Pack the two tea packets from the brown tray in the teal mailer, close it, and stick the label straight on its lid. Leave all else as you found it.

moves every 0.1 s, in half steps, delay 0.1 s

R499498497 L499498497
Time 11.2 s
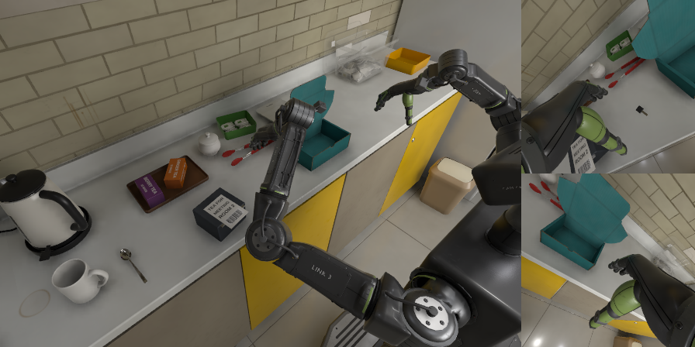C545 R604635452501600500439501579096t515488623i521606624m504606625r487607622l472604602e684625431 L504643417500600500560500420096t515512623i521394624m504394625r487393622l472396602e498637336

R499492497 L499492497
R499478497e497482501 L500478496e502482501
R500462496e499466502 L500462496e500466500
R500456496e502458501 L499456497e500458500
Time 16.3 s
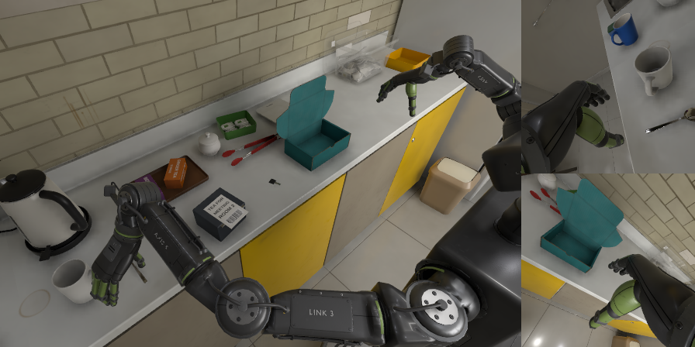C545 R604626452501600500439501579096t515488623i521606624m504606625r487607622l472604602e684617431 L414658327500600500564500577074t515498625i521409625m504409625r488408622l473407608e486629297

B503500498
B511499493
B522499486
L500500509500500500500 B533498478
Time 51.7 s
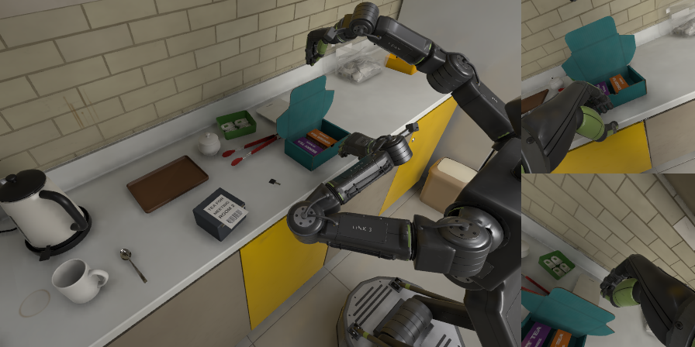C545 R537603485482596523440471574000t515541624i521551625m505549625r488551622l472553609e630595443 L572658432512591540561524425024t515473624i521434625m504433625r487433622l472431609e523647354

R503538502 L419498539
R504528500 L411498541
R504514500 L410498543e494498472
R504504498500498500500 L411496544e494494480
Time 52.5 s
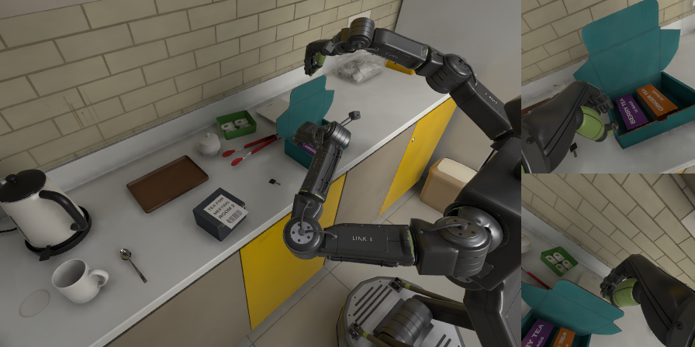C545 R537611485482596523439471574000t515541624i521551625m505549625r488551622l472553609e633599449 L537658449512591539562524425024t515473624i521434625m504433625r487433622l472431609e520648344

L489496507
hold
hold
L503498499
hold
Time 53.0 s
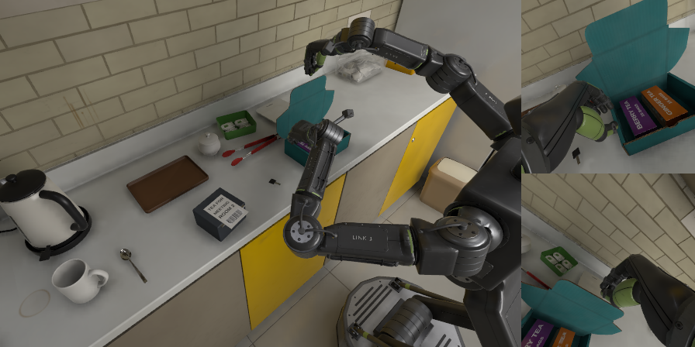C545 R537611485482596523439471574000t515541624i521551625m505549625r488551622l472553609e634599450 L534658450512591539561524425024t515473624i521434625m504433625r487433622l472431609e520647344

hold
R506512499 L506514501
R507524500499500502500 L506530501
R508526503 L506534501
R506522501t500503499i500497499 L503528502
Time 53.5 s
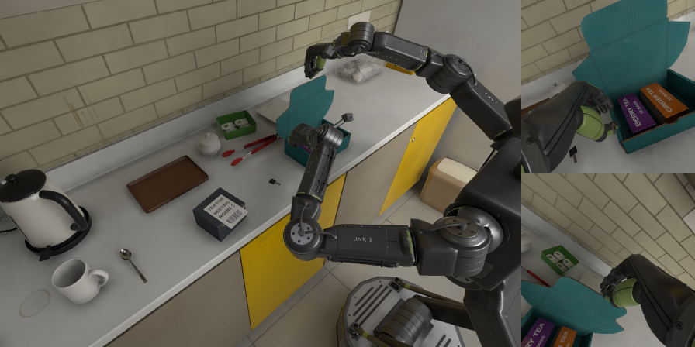C545 R538614485481596522439471574000t515541624i521551625m505549625r488551622l472553609e635600451 L535662450512591539561524425024t515473624i521434625m504433625r487433622l472431609e520649344

R504520500t501503499i499497499 L504524500
R504518498 L503520499
R511512490 L504514498
R515510483 Lt499501501
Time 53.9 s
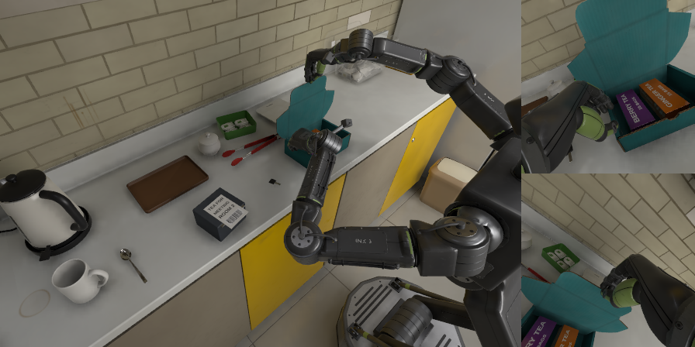C545 R538618485481595523439470574000t515542623i521551625m505549624r488551622l472553609e636602454 L535666450512591540561525425023t516471623i521434625m504433625r487433622l472431609e520652343

R516512482
R516514482i500497499 Lt498504502
R515520483 Lt498505501
R513526487t501507498i500494498m500500501 Lt497505501
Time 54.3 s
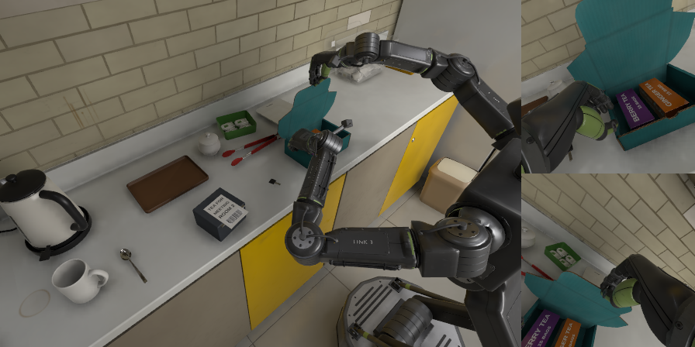C545 R542619481480595523440470574000t515541624i521551625m505548623r488551622l472553609e640601456 L535666450512591540561525425021t516470624i521434625m504433625r487433622l472431609e520652343

R510534492t502518493i499489496m500498500 Lt497506501
R505544496t503524490i498485494m500496500r500498500l500499500 Lt497507502
R505556496t502518493i498486495m500497501r500496500l500496500
R509564494t502511496i499489496m500499502 Lt497509502
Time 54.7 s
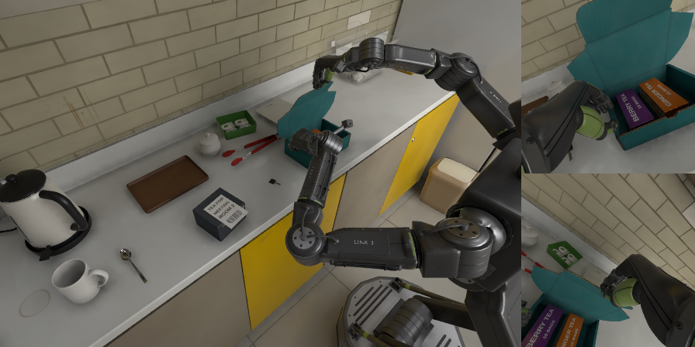C545 R544622478480595523439469573000t514543623i519551626m505547622r488550622l472552609e643602458 L535666450512591540561525425021t516469624i521434625m504433625r487433622l472431609e521652343

R511558490t502506498i501491497m500501501 L500512504
R511552490t501505498i501493497m500502501 Lt497509501
R508550495
R503552499t501508497i500497498r500504500l500504500 Lt497509501
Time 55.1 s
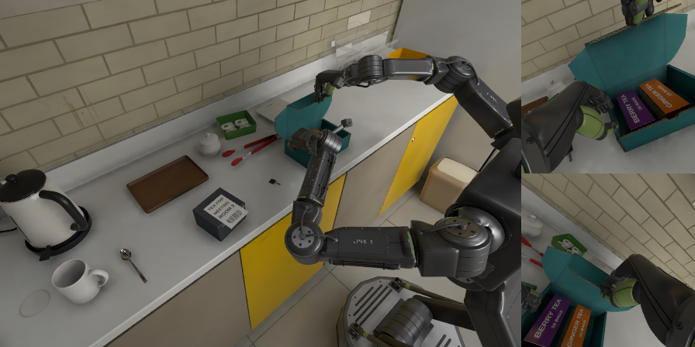C545 R546633476481595523439470574000t514540624i521548625m505546623r488547622l472549609e645605462 L535665450512591540561525425023t516471624i521434625m504433625r487433622l472431609e520652343

R497548505t502510497i499498499
R495540508t502511497i499498499
R499526506t502512496i499497498
R502508501 Lt496509501
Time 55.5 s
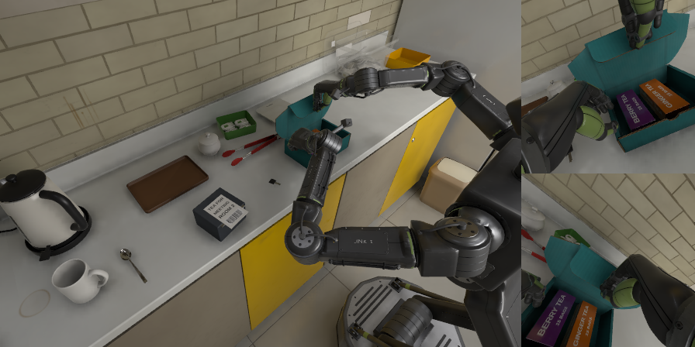C545 R545642476481596522439471574000t514541624i521548625m504548624r488551622l472553609e645610463 L535665450512591540561525425024t516472624i521434625m504433625r487433622l472431609e520652343

R508484495
R512462491i500499500 L503512499
R519436493t502505498i500504501m500504501r500504500l500504500 L503496499
R524422503t501494500i500510501m500509501r500511500l500508500 L501474498t496509501
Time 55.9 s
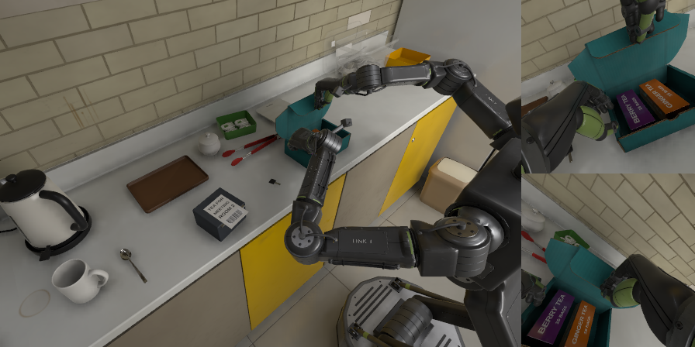C545 R546638475481596522439471574000t514542624i521549625m504548624r488551622l472553609e646608463 L535665450512591540561524425024t515472624i521434625m504433625r487433622l472431609e520652343

R534424528t500486500i501516500m500514501r500510500l500514500 L496444495
R544440554t501486501i500514500m500513501r500511500 L486422492t501497499e493458503
R553468573i500510499m500510500r500507500l500508500 L475412487t503493499e492452497
R557494583 L466412483500500500500
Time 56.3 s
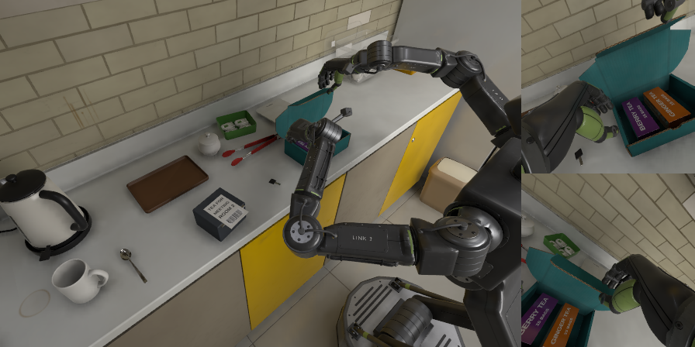C545 R553624483481596522439471574019t515529624i521565626m504563625r488564622l472567609e651602463 L532654449512591539561524425030t512478625i521434625m504433625r487433622l472431609e520647344

R557510587 L460414485t502496500
R555512586 L453416492500498496500
R550516576491500506500 L444434515499498490500
R544518565481500512500 L437454536498496485500
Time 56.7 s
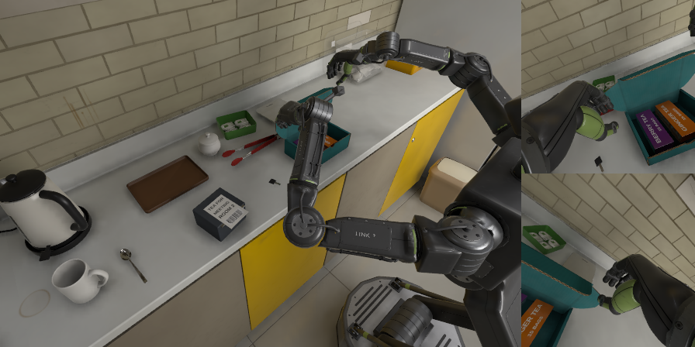C545 R565626501481596521439471574024t515527624i521567625m504566625r488567622l472569609e663606469 L522636447514591539563523425025t515473625i521434625m504433625r487433622l472431609e519638344

R531518548474498515500 L441478550497496482500
R520516529471498517500 L451492552496496483500
R512516515471498517500 L464498539498496487500
R509514508471496517500 L476498523500498493500
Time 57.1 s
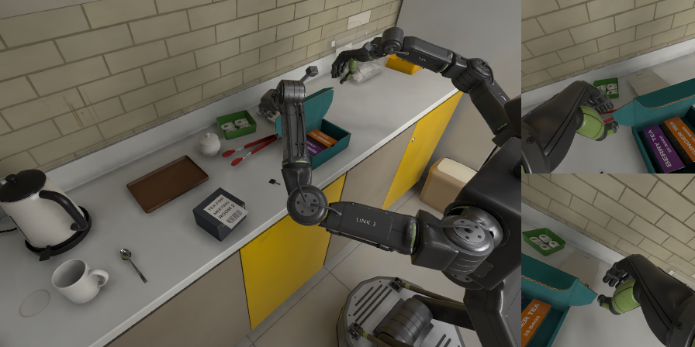C545 R570630510470595502441480578024t515527624i521567625m504566625r488567622l472569609e670613473 L511632458525590537566512426024t515473625i521434625m504433625r487433622l472431609e522633355

R508512505473498516500 L488498509499498497500
R507510504477498514500
R505508503485498509500
R503504502490498505500
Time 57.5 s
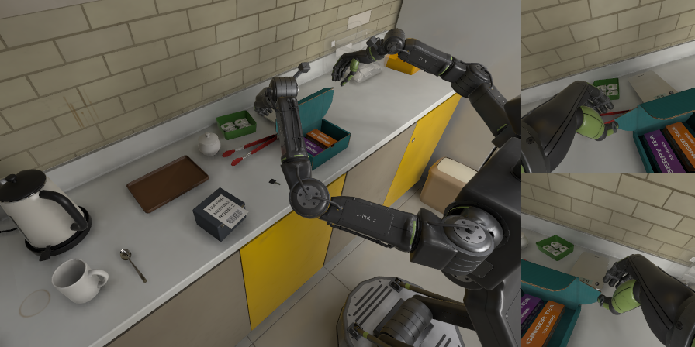C545 R571633511460590484442488580024t515527624i521567625m504566625r488567622l472569609e673618475 L508632460527589537567510427024t515473625i521434625m504433625r487433622l472431609e523631359

hold
hold
hold
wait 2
R499498497
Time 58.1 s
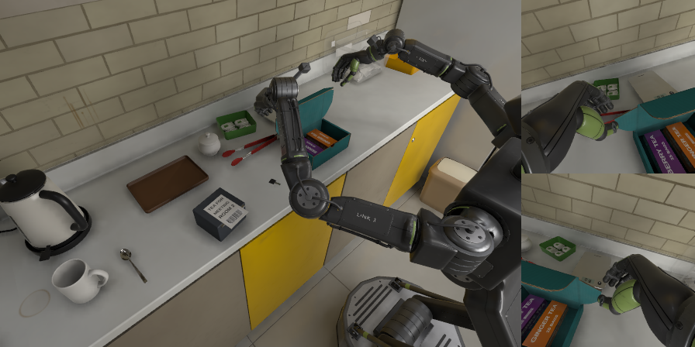C545 R571634511459589481441490580024t515527624i521567625m504566625r488567622l472569609e673619475 L508632460526589537567510427024t515473625i521434625m504433625r487433622l472431609e523631359

R498496496
L499498497
hold
hold
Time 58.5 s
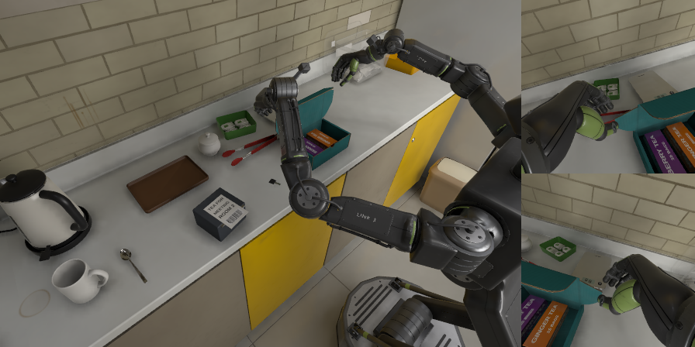C545 R571633511459589481441490580024t515527624i521567625m504566625r488567622l472569609e673619475 L508632460526589537567510427024t515473625i521434625m504433625r487433622l472431609e523631359

hold
R492514497497506498500 L506512506499496497500
R483532497495510497500 L509528515496492495500
R478542493 L513540520
R481540493498502499500 L513540517498498499500e504514509
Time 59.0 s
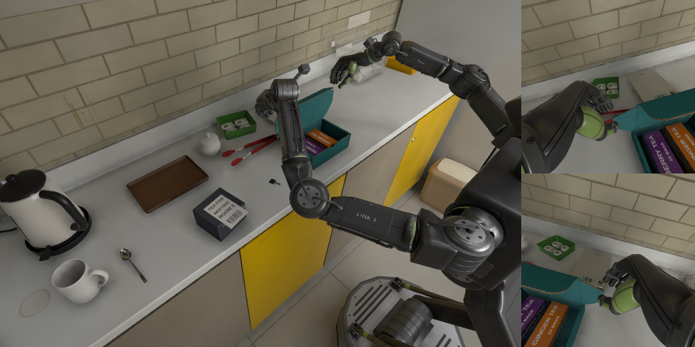C545 R569637511459589481444492583024t515527624i521567625m504566625r488567622l472569609e671620475 L509635462527589536570508429024t515473625i521434625m504433625r487433622l472431609e524632360

R483536489 L513536513e501512503
R486528489 L513528510
R493516493 L507516504
hold
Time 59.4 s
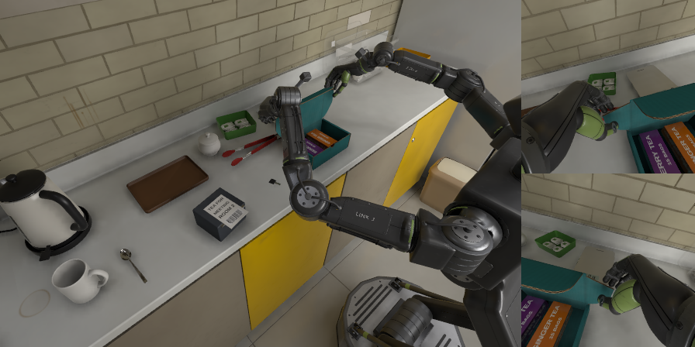C545 R565645509460589480445493583024t515527624i521567625m504566625r488567622l472569609e669623475 L511643465527589536570507429024t515473625i521434625m504433625r487433622l472431609e524635361

hold
Rt500506500i500496500m500496500r500495500l501494500 Lt500495500i500504500m500505500r500506500l500505500
hold
Ri500496500m500496500r500495500l500494500 Lt500495500i500504500m500505500r500506500l500505500
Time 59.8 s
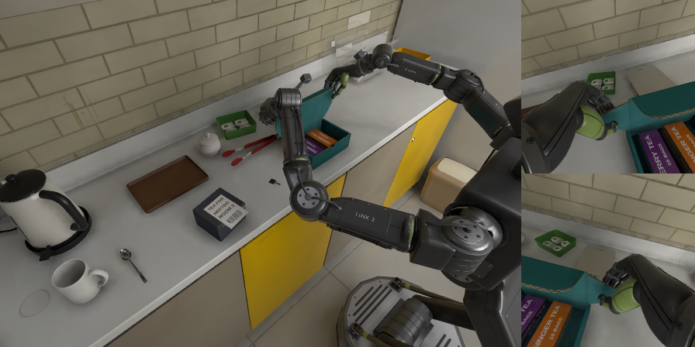C545 R564646509459589480445493583020t515530624i521565625m504565625r488564622l472566609e669624475 L512644466527589536570507429020t515471625i521436625m504436625r487436622l472433609e524636361

Rt500505500i500496500m500496500r500495500l500495500 Lt500495500i500504500m500505500r500506500l500505500
Ri500496500m500496500r500495500l500495500 Lt500495500i500504500m500505500r500506500l500505500
Rt500504500i500496500m500496500r500494500l500494500 L503498499t500495500i500504500m500505500r500506500l500505500
Rt500505500i500496500m500496500r500494500l500494500 Lt500495500i500505500m500505500r500506500l500505500
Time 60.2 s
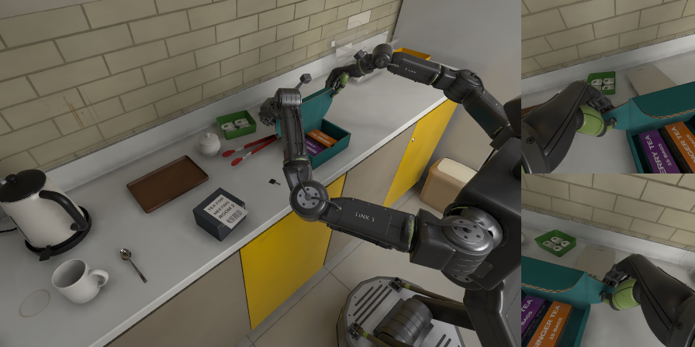C545 R564646509459589480445493583009t516536625i521560625m504560625r488558622l472559609e669624475 L511644466527589536570507429008t515464625i521441625m504442625r487443622l472440609e524636361

Ri500496500m500496500r500494500l500495500 Lt500495500i500505500m500505500r500505500l500505500
Rt499505500i500496500m500496500 Lt500495500i500505500m500505500l500505500
Rt499500500i500496500m500495500 Lt500499500i500505500m500500499
Ri500495500m499500500 Lt500495498i500501499m500502499r500503499l500504500
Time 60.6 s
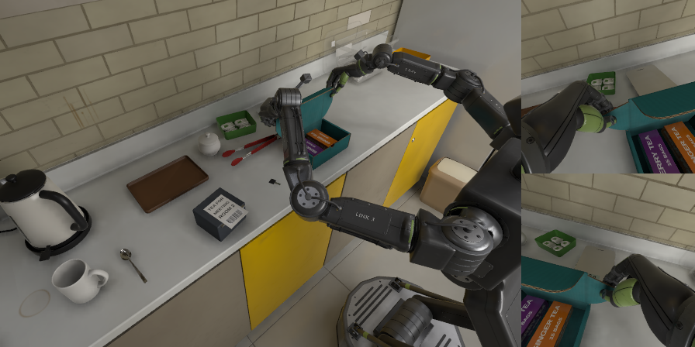C545 R564646509459589480445493583001t515539625i521555625m504556626r488552622l472553609e669624475 L512644466527589536570507429001t515461625i521446626m504446626r487449622l472446609e524636361

Rt500504499i500499500m500500499r500498500l500499500 Lt501490496i499502498m500503498
Rt501510497i500499499m500499499 Lt501486495i499504498m501504499
Rt501515496i499497498m500497499 Lm501504498
Rt501514495i499495497 Li500505498r501502499
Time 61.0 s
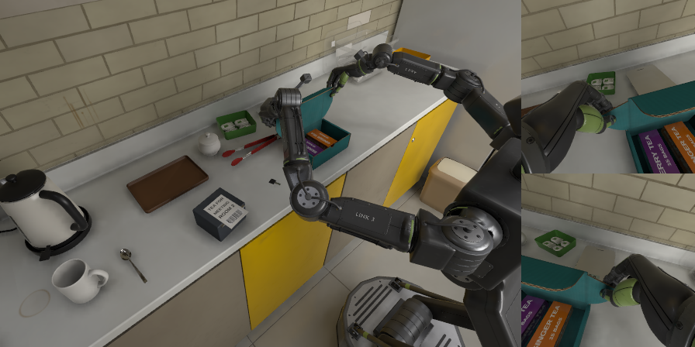C545 R564646509459589480445493583000t515540625i521555626m504556625r487550622l472552609e669624475 L512644466527589536570507429000t515460624i521446625m504445626r487450622l472449609e524636361

Rt501512496i499494498m500495498r500498499 Li500506498m500505498
hold
Ri500493498
hold
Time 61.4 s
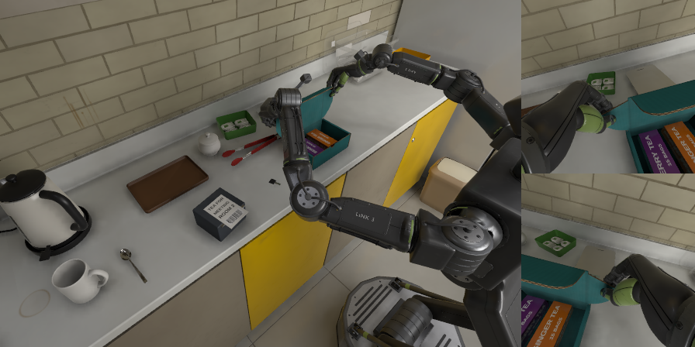C545 R564646509460589480445493583000t515541625i521555626m504555626r487550622l472552609e669624475 L512644466527589536570507429000t515459624i521446625m504446626r488451621l472449609e524636361

R504498498500502500500 L502498497500498500500
R506498494501508503500 L506498494502492501500
R507500488501516503500 L509498489503484499500
R512500481501524503500 L515498483504476500500
R512500477500530504500 L518498483506470499500
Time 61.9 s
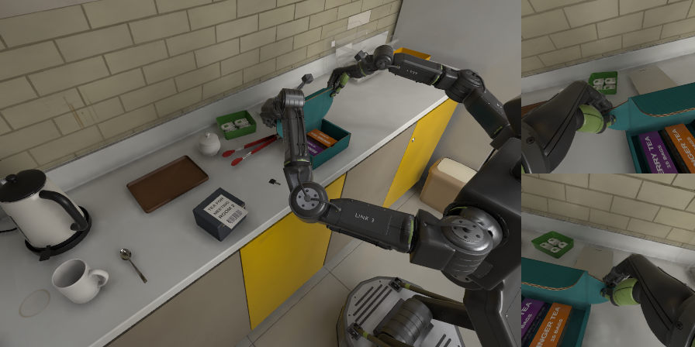C545 R565646509457589483450492586000t515541625i521555626m504555625r487550622l472552609e671623475 L512644465525589538574508433000t515460624i521446625m504446626r488450621l472449609e524636360

R511500479497534505500 L518498486505466496500
R507500478495536504500 L519498488503464495500
R505500477494536506500t500511496r501496498 L522498490504464493500
R504500474495536508500 L524498491507464493500
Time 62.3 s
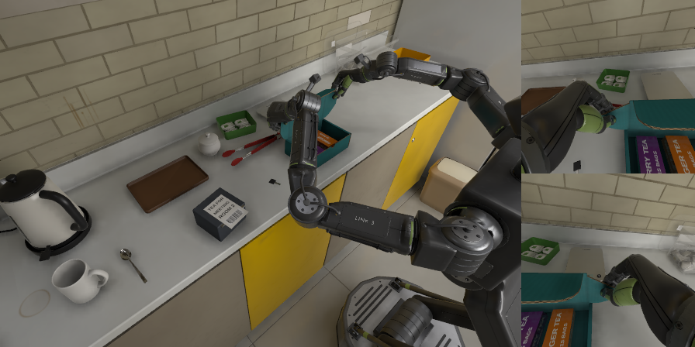C545 R567646505452587493472492596000t515541625i521554625m504555626r487551623l472552609e673621475 L515644462516587546588508453000t515460625i521447625m504446626r487449622l472449609e523637358

R502500473494536510500 L526500493510464492500
R501500472493536512500 L528500494510464492500
R499502471493534515500 L528500496512466491500
R497502470495534516500 L530502497512466491500
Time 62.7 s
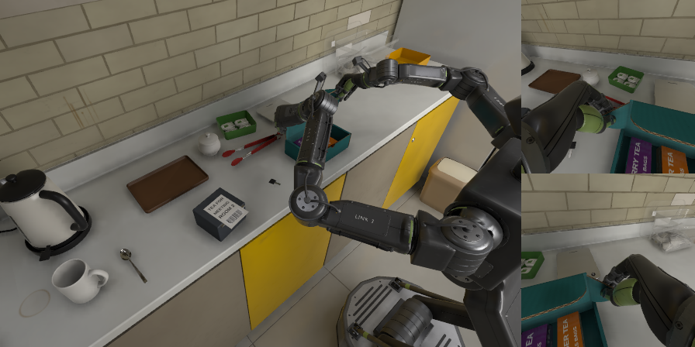C545 R568646501446584504499495600000t515541625i521554625m504555625r487550622l472552609e671620475 L519645460507584554598505479000t515460624i521446625m504446626r488450621l472449609e524639361

R496504469494532517500 L530502497515468491500e511506521
R496506469496532518500 L530504497519468493500e511504521
R496506469496530521500t500512496m500498499r501500500 L531504496520470494500t501488496i499507497m500503499r500499501e512512522
R496508469495530523500 L533506497521470492500
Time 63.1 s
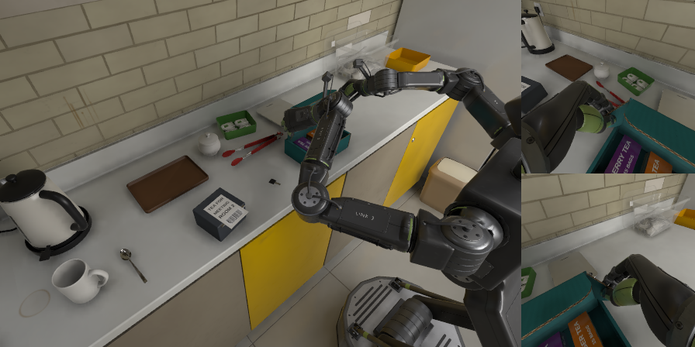C545 R568646496438577516524499597000t515541625i521555626m504554625r488548621l472552609e667621474 L524645460497577564600501504000t516460625i521445626m504447625r488452621l472449609e526640364

R497510467495528523500 L533508497522472490500
R498514466497526524500i499492497r499502501 L535514496524474491500
R500520462499524528500 L536518492526476495500
R503526462505520529500 L535524489528482501500
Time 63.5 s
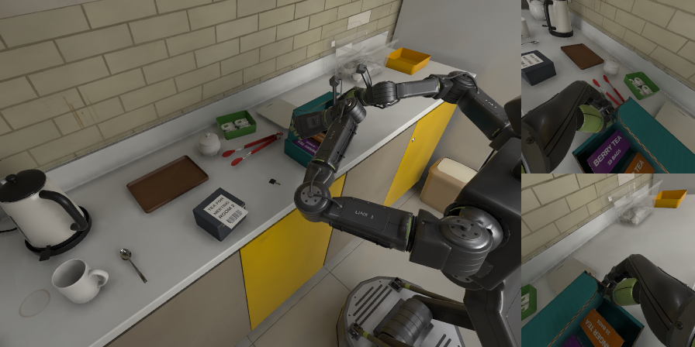C545 R567648491431566529544507590000t516541625i521556626m504554624r488549621l472552609e662623473 L529647459486566574597492525000t516459625i521444626m504447625r488451621l472449609e529645368

R509536463515510528500e493522500 L534534483530490509500
R514542466523502524500e505510503 L530540479529498518500
R515544472526496519500t499511496r500499500e503506502 L524542480524504522500
R511540479525494513500e500500500 L518538483518508523500e497542467
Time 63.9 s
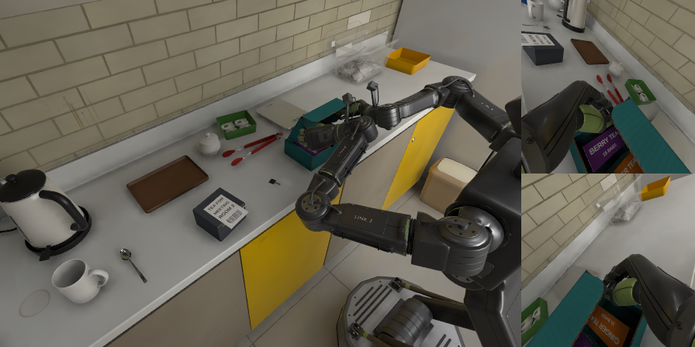C545 R570654485423547542551507586000t516541625i521557626m504555625r487550622l472552609e661627474 L535652455474548584594493533000t516460625i521443626m504446626r488451622l472449609e529654366

R508534486519492507500e497496498 L512530489512508519500e500540474
R504524490513494501500t499508497i500493497m501498499e497496498 L509522494506506513500e503532483
R500512496507496500500t500503499i500498499m500499500e497492498 Le503518492
R499506497t500499500i500501500m500501500r500502500l500501500e497486498 L505506503499504502500t500489496i500508497r500501499
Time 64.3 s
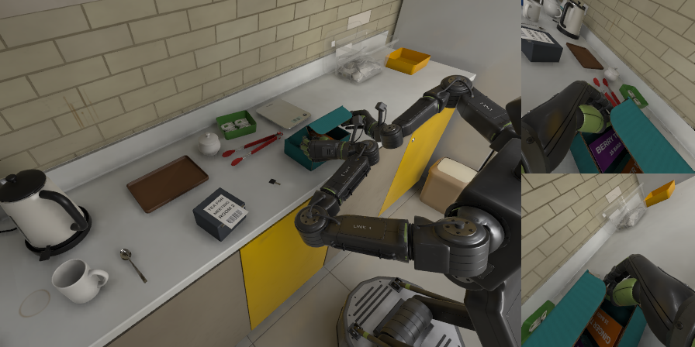C545 R573659482418534547549497587000t515541625i521557626m504555625r487549621l472552609e661627474 L537658452471534589595502530000t516460625i521443626m504446626r488451622l472449609e529661361

R500504500t500497500i500503500m499504500r500504500l500504500e501482498 L505502503
R500502500t500495500i500505500m500505500r500506500l500506500e499482497
R502500501t500489500i500509500m500511500r500514500l500512500e501484498
R506496499i500508499m501511500r500511500l500509500e503482499
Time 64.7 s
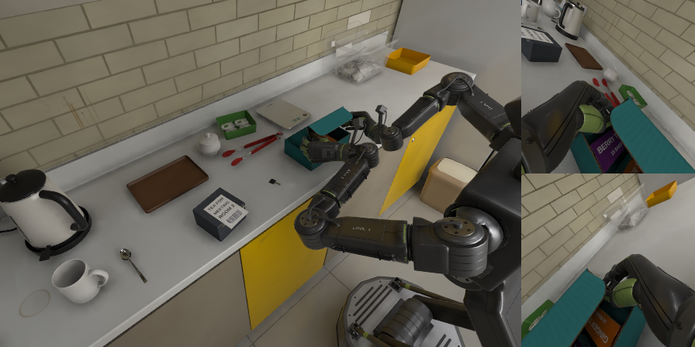C545 R573660482418534546548497588007t515538625i521561626m503558625r487553621l472556609e660623473 L536658452471534590596503529000t516459625i522444625m504446626r488452621l472449609e529662360

R519498488m501509500r500509500l500507500
R532498475i500499499m501500500r500503500l500504500
R545496474500496496500i500496500m500496500
R553492483498490492500
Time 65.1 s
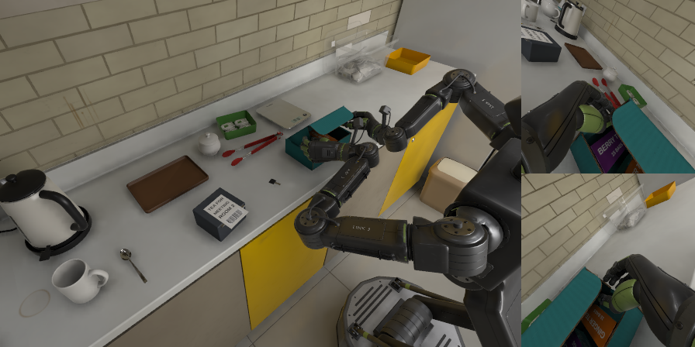C545 R576660480418534546547497588025t516529625i521568625m504569625r487565621l472566609e662621473 L537658452472534590596503529000t516460625i522444625m504446626r488451621l472449609e529662360

R556486504497484486500
R552480518498478480500
R539472520498474477500
R523468516496472476500t499494499i500506500m500506500r500507500l500506500
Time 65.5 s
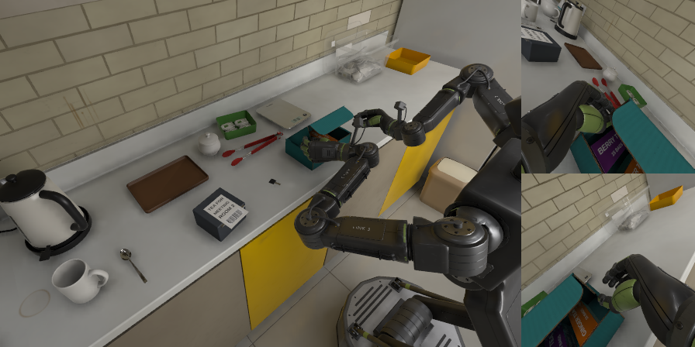C545 R587658479417543536537494593021t516529625i521564625m504565625r487565621l472567609e678617475 L537658453472534590596503529000t516460625i522444625m504446626r488451621l472449609e529662360

R504464512498472477500t499482499i500518500m500516500r500518500l499517500
R490462508499472476500t500480500i500521500m500517500r500517501l499520500e538466484
R481460504497474475500t500485500i500515500m500515500r500514500l501514499e524460484
R477458502496474476500r500507500e512462484
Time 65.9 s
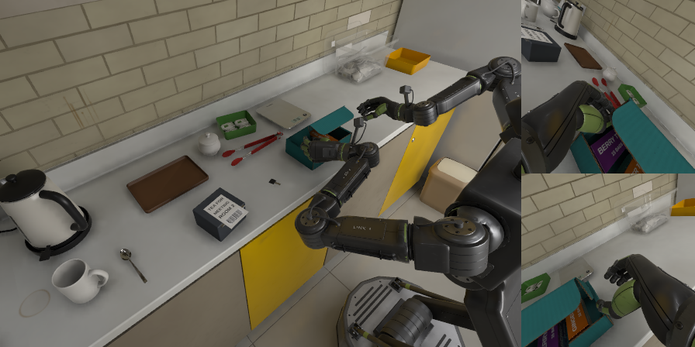C545 R589652482420558518516491598050t515514624i521580625m504578625r487580622l471583610e693610472 L537658453472534590596503529000t516460625i522444625m504446626r488451621l472449609e529662360

R476458501498472477500l501502500e507464485
R476458501498472477500
R476462501499472476500 Lt499489496i499508497
R472464499499472476500
